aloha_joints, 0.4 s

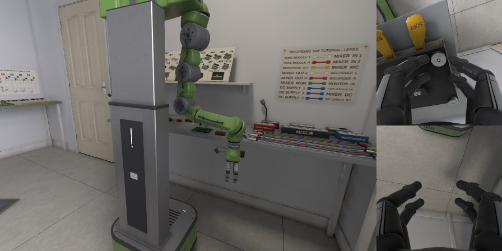R joints 101 -13 -6 102 149 100 36, 36 -434 660, 0 0 -100, 98 22 0, 60, tips 18 -38 147, 18 38 147, -18 38 147, -18 -38 147. L joints 59 21 37 42 141 123 -30, 366 648 867, 6 -2 -100, 31 95 0, 34, tips 19 25 146, 18 -25 147, -18 -25 147, -18 25 147. Torso joints 731. Base. Camera -764 -577 1107, 87 42 -24, 44 -90 2
[1.037, 0.371, 0.643, 0.730, 2.465, 2.148, -0.520, 0.27, 0.019, 0.025, 0.146, 0.018, -0.025, 0.147, -0.018, -0.025, 0.147, -0.018, 0.025, 0.147, 1.761, -0.228, -0.096, 1.781, 2.603, 1.754, 0.621, 0.48, 0.018, -0.038, 0.147, 0.018, 0.038, 0.147, -0.018, 0.038, 0.147, -0.018, -0.038, 0.147, 0.731, 0.000, 0.000, 0.000]

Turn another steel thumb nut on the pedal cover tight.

[1.038, 0.406, 0.524, 0.846, 2.440, 2.124, 0.358, 0.28, 0.019, 0.025, 0.146, 0.018, -0.026, 0.146, -0.018, -0.024, 0.146, -0.018, 0.025, 0.146, 1.760, -0.229, -0.096, 1.781, 2.603, 1.754, 0.622, 0.48, 0.018, -0.039, 0.147, 0.018, 0.038, 0.147, -0.018, 0.038, 0.147, -0.018, -0.038, 0.147, 0.731, 0.000, 0.000, 0.000]
